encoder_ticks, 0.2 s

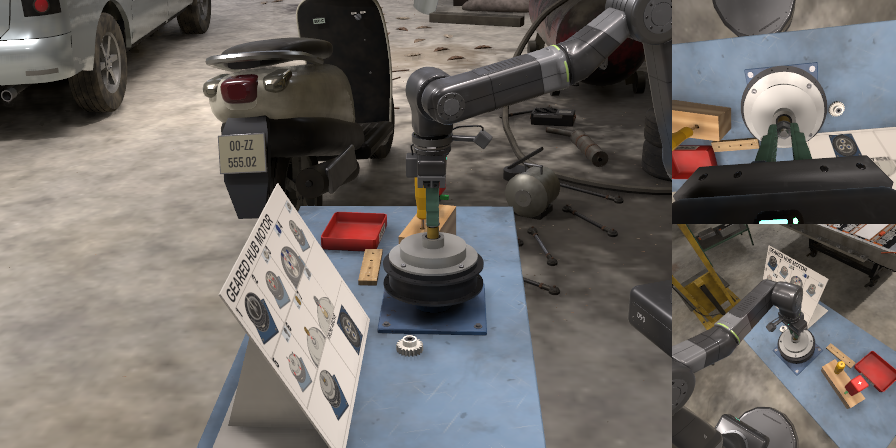R joints 3 34 68 0 79 -160, 597 -95 185, 0 0 -100, 39 92 0, 18. Torso joints 412. Base. Camera 1152 1338 806, -24 -89 -38, -96 27 -4
2084,2430,2818,2048,2944,228,18,412,0,0,2048

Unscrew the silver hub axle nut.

2084,2429,2818,2048,2945,228,30,412,0,0,2048
